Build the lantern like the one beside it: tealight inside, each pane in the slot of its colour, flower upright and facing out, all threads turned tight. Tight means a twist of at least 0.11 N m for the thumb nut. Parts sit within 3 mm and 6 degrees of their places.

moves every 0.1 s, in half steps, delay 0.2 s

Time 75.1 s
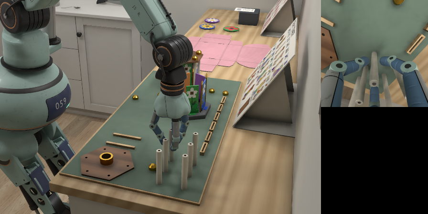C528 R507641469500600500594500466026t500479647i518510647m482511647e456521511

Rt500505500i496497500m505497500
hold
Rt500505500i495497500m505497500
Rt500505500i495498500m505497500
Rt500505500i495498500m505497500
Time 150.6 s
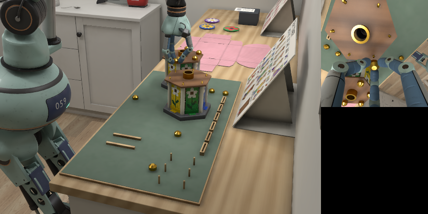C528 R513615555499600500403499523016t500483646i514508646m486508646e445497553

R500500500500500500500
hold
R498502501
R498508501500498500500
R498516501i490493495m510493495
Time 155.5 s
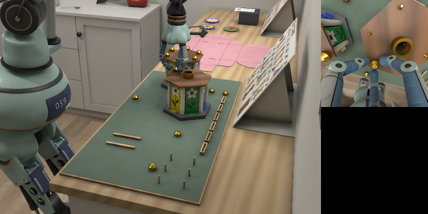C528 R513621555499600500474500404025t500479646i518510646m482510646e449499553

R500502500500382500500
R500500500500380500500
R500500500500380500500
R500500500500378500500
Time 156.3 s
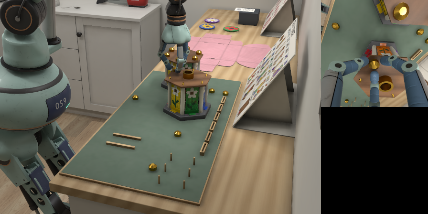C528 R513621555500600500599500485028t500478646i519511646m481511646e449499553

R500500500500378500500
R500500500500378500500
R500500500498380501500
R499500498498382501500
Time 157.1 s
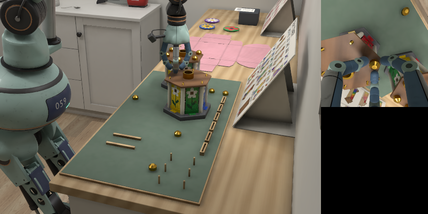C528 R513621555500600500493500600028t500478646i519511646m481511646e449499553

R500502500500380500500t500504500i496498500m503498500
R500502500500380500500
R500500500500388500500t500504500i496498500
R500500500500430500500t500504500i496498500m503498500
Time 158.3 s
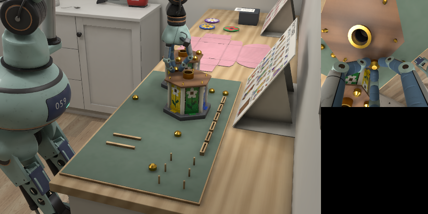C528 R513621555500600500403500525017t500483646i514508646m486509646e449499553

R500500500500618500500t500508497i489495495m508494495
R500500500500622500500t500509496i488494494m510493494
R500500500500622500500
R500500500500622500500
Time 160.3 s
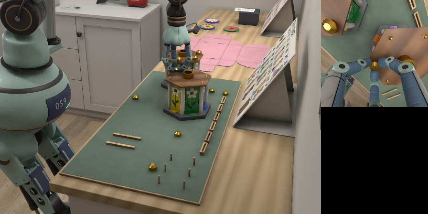C528 R513622555500600500502500400017t500484646i514509646m485508646e449500553

R498498501500620500500t500507497i491496496m508495496
R498498501500622500500t500502499i497498499m503498499
R498496501500614500500t500499500i501500500m499500500
R500496500500570500500t500497500i502502500m497501500
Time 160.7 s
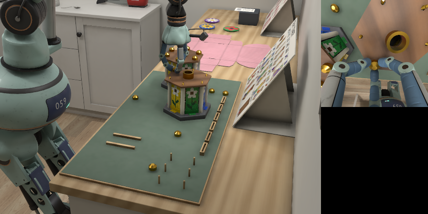C528 R513622555500600500424500436017t500484646i514509647m485509646e449499553

R500498500500526500500t500497500i502502500m497501500
Ri501502499
Ri502501499
R500500500500490500500t500499500i502501500
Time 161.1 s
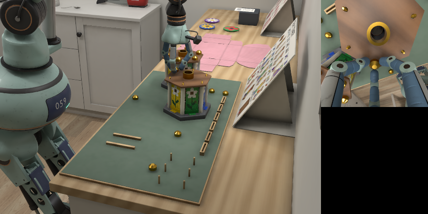C528 R513621555500600500404500474023t500480646i517510647m483510646e449499553

R500500500500450500500t500499500m499501500
R500500500500406500500t500499500
R500500500500384500500t500499500
R500500500500382500500
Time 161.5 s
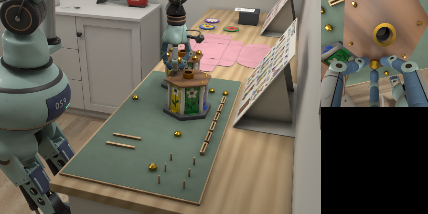C528 R513621555500600500414500450026t500479646i518511647m482510646e449499553

R500500500500378500500
R500500500500380500500
R500500500500378500500
R500500500500380500500
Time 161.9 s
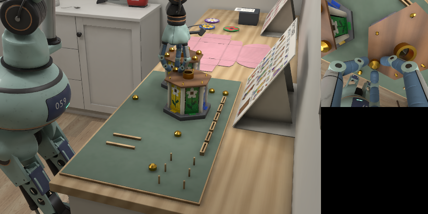C528 R513621555500600500484500401027t500478646i518511647m481511646e449499553

R500500500500380500500
R500500500500380500500
R500500500500380500500
R500500500500380500500
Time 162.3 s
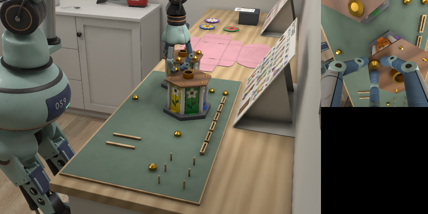C528 R513621555500600500568500426027t500478646i518511647m481511646e449499553

R500502500500380500500
R500502500500380500500
R500500500500378500500
R500500500500382500500
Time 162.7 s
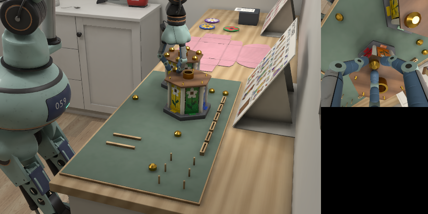C528 R513621555500600500600500507027t500478646i518511647m481511646e449499553

R500500500500382500500
R500500500500380500500
R500500500500378500500
R500500500500380500500
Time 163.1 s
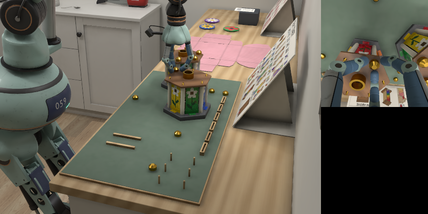C528 R513621555500600500557500582027t500478646i518511647m481511646e449499553

R500500500500382500500
R500500500499380498500
R500502500499380498500
R500502500500378500500t500505500i496497500m504498500
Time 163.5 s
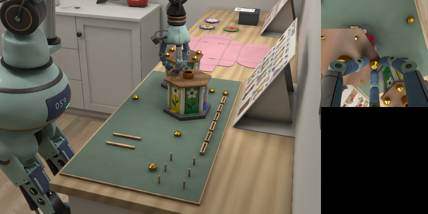C528 R513621555500600500472500596027t500478646i518511647m481511646e449499553

R500500500500380500500
R500500500500388500500t500505500i496497500m504498500
R500500500500428500500t500500501i495497500m504498500
R500500500500474500500t500501500i499499500m500499500
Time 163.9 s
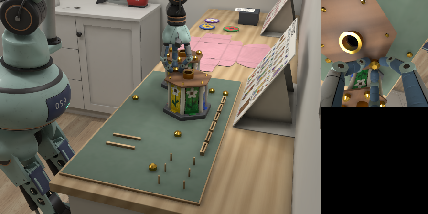C528 R513621555500600500408500538020t500482647i516509647m484509646e449499553

Rt500505498i494496497m505497498
Rt500509496i490493494m509495495
R500500500500508500500t500511494i487492492m512494493
R500500500500550500500t500510495i488492493
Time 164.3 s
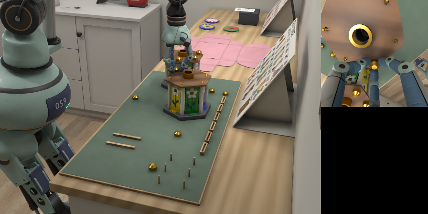C528 R513621555500600500402500518018t500483647i514509647m485508647e449499553

R500500500500594500500m511494494
R500498500500616500500
R500498500500620500500m510494495
R500498500500620500500
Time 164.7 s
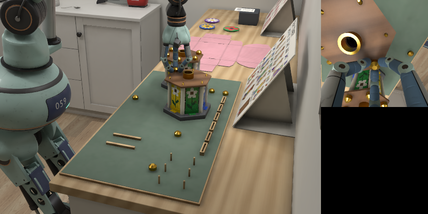C528 R513622555500600500420500560016t500484646i514508647m486508646e449500553

R500498500500620500500
R500498500500620500500
R500498500500622500500
R500498500500620500500
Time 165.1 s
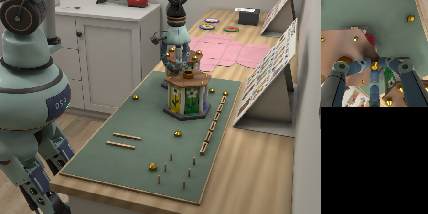C528 R513622555500600500497500600016t500484646i514508647m486508646e449499553

R500498500500620500500
R500498500500622500500
R500498500502620499500
R500498500502620499500
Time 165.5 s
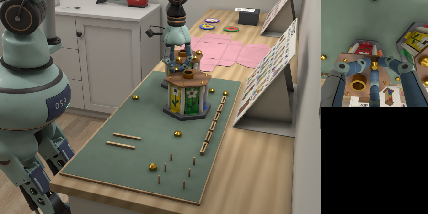C528 R513622555500600499576501564016t500484646i514508647m486508646e449500553

R500498500500620500500
R500498500500620500500
R500498500500620500500
R499498498502618499500
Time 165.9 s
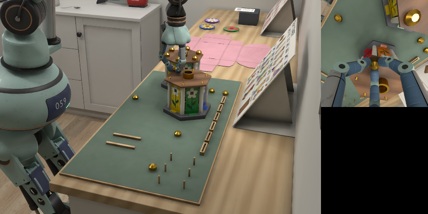C528 R513622555500600499598500480016t500484646i514508647m486508646e449500553

R499498498502620499500
R500498500500620500500
R500498500500620500500
R500498500500620500500
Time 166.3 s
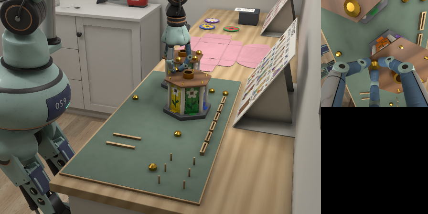C528 R513622555500600500546500411016t500484646i514508647m487508646e449499553

R500498500500618500500
R500498500500620500500
R500498500500618500500t500507497i491494495m507495496
R500496500500620500500t500502499i497498498m502498499
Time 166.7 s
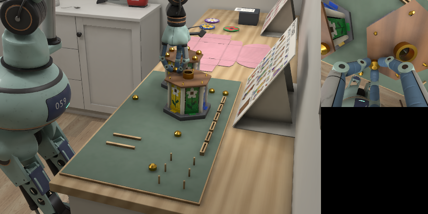C528 R513622555500600500459500409016t500484646i514508647m486508646e450500553

R500496500500614500500t500499500i501501500m499500500
R500496500500570500500t500497500i502501500m498501500
R500496500500526500500t500496500i503502500m497502500
hold
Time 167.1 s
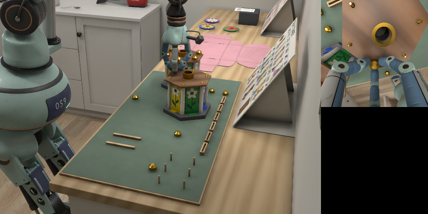C528 R513621555500600500405500468020t500482647i516509647m485509646e449499553

Rt500499500i502502500
Rm499500500
Rt500499500m499500500
R500500500500492500500t500499500m499500500
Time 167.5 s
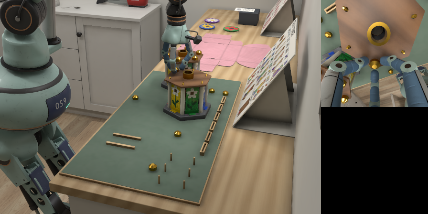C528 R513621555500600500404500473026t500479647i518511647m483511646e449499553

R500500500500452500500
R500502500500406500500
R500502500500384500500
R500500500500380500500
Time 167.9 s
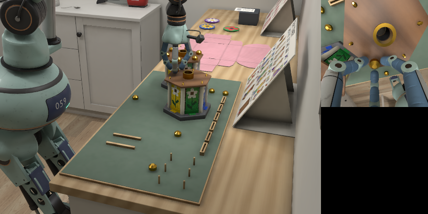C528 R513621555500600500413500450027t500478647i519511647m482511646e449499553

R500500500500378500500
R500500500500380500500
R500500500500380500500
R500500500500382500500
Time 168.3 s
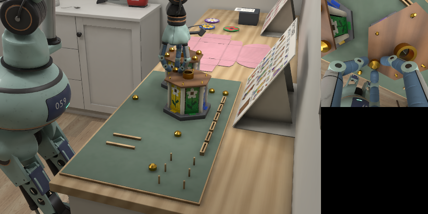C528 R513621555499600500485500401027t500478647i519511647m482511646e449499553

R500500500500382500500
R500500500500378500500
R500500500500378500500
R500500500500382500500
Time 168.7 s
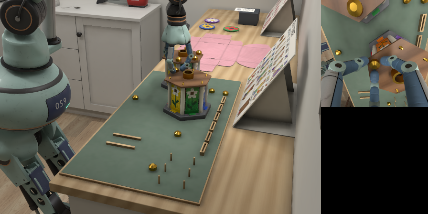C528 R513621555500600499567500426027t500478647i519511647m482511646e449499553

R500500500500382500500
R500502500500380500500
R500502500500380500500
R500500500500382500500
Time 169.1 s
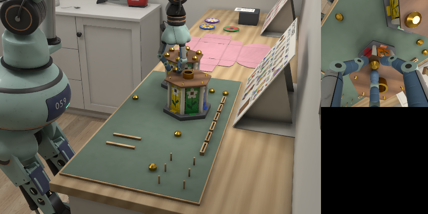C528 R513621555500600500600500507027t500478647i519511647m482511646e449499553

R500500500500382500500
R500500500500380500500
R500500500500380500500
R500500500500380500500
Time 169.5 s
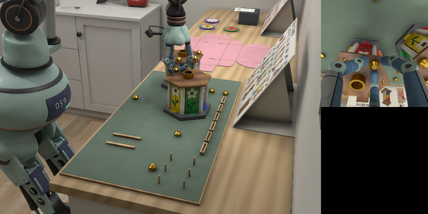C528 R513621555500600500557500582027t500478647i519511647m482511646e449499553

R500500500500380500500
R500500500500380500500
R500500500500380500500
R500502500499380498500t500505500i495497499m504498500
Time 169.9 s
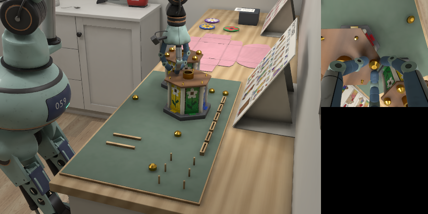C528 R513621555500600500473500596027t500478647i519511647m482511646e449499552

R500502500499380498500
R500500500500388500500t500505500i495497500m504498500
R500500500500428500500t500501500i499499500m504497500
R500500500500474500500m501499500
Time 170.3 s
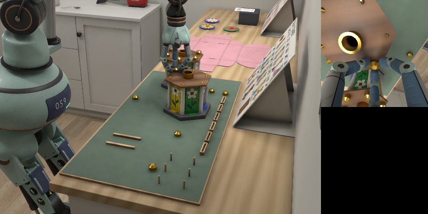C528 R513622555500600500408500539020t500482647i515509646m484509647e449500553

Rt500505498i495496497m505497497
Rt500508496i491493495m509496495
R500500500500508500500
R500500500500542500500
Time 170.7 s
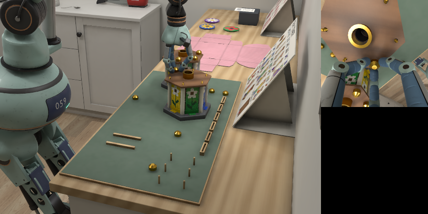C528 R513622555500600500402500519018t500483647i514509647m485508646e449500553

R500498500500580500500
R500498500500598500500t500506498i491495496
R500498500500600500500t500507497i490495495m508495496
R500498500500600500500t500508496i489494494m509494495
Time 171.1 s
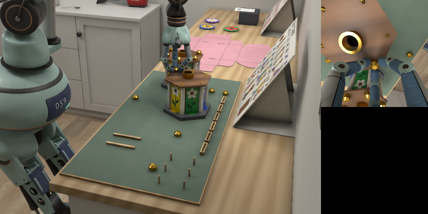C528 R513622555500600500417500556017t500483646i515508646m486508646e450500553

R500500500500600500500t500509496i488493493m511494494
R499498498500602500500
R499498498500602500500
R500498500500600500500
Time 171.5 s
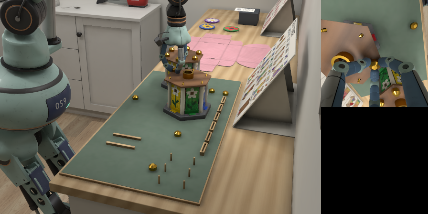C528 R513622555500600500478500598016t500484646i514508646m487508646e450500553

R500498500500602500500
R500498500500602500500
R500498500501594502500
R500498500501560502500
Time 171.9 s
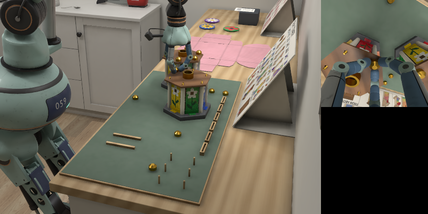C528 R513622555500600499550500586016t500484646i515508646m487508646e450500553

R500498500500522500500
Ri487494494m509493495
hold
hold
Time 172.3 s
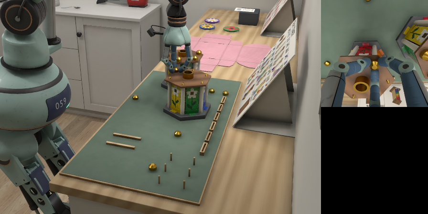C528 R513622554500600500578501562016t500484646i515508646m487508646e450500553

hold
hold
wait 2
R499498498500538500500t500514493i481491489m515490491
R499500498500572500500t500516492i478490487m518489489
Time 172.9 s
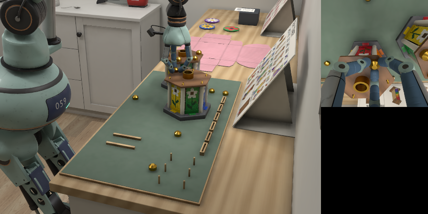C528 R513622555500600500578500563016t500483646i515508646m487508646e450500553

R499500498500568500500i478490486m518488488
R498500501500552500500
R498500501500542500500
R500500500500540500500
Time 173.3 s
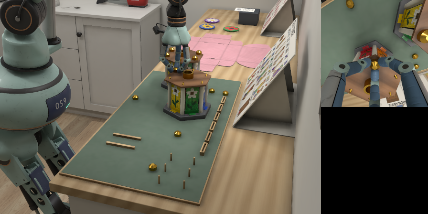C528 R513622554500600500597500525015t500484646i514508646m487508646e450500553

R500498500500540500500
R500498500500540500500
R500500500499542498500
R500500500499542498500
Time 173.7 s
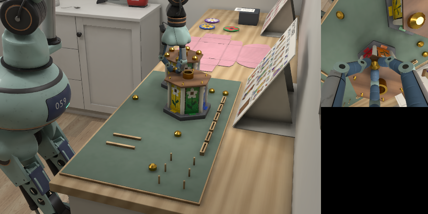C528 R513622554499600500600501495015t500484646i514508646m487508646e450500552

R500500500500540500500
R500500500500540500500t501515492i476492487m516487489
R500498500500540500500
R500498500500540500500
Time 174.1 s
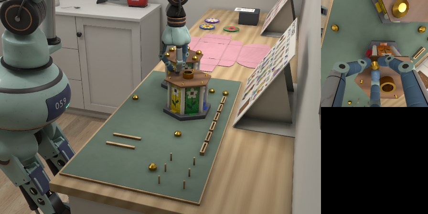C528 R513622554500600500594500465015t500484646i515506646m488509645e450500553

R499500498500542500500t501515492i476494486m515484488
R499498498500540500500
R499498498500524500500t501515492i475496486m514483488
hold
